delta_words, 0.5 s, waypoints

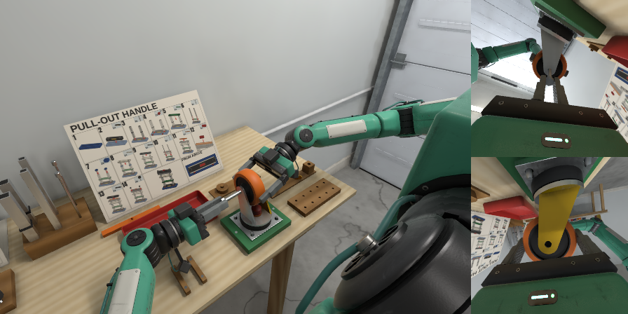R 29 474 528, -72 37 -58, 63 -1 -78, 99. L -47 474 468, 78 -3 62, -59 29 75, 16. Base. Camera 598, -1 58 82, 100 2 0

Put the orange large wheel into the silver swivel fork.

R up 1 tipaway 0 close 10 L right 9 up 1 away 6 tipaway 16 tipleft 12 close 16
